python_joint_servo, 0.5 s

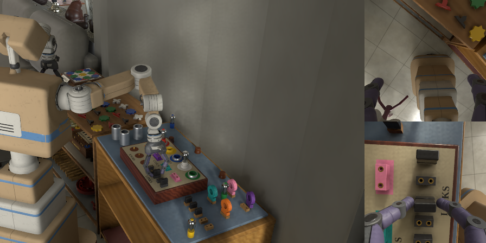R joints 104 32 92 124 67 -1 -19, 48 -608 96, -15 -14 -98, -67 74 0, 34, tips 0 -25 145, 0 25 146. L joints 132 -2 -113 80 -73 42 -99, 404 69 255, 0 0 -100, 0 -100 0, 126, tips 0 75 146, 0 -74 147. Torso joints 396. Base. Camera -1322 -980 1079, 87 18 -46, 23 -97 6
right.servo_j([1.815, 0.565, 1.605, 2.170, 1.174, -0.017, -0.339])
right.gripper.move(0.034)
right.move_thumb(0.000, -0.025, 0.145)
right.move_index(0.000, 0.025, 0.146)
left.servo_j([2.306, -0.042, -1.970, 1.398, -1.276, 0.739, -1.729])
left.gripper.move(0.126)
left.move_thumb(0.000, 0.075, 0.146)
left.move_index(0.000, -0.074, 0.147)
torso.move(0.396)
base.move(0.000, 0.000, 0.000)

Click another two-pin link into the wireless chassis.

right.servo_j([1.861, 0.550, 1.517, 2.187, 1.203, 0.045, -0.367])
right.gripper.move(0.036)
right.move_thumb(0.000, -0.026, 0.146)
right.move_index(0.000, 0.026, 0.146)
left.servo_j([2.306, -0.042, -1.970, 1.399, -1.275, 0.738, -1.729])
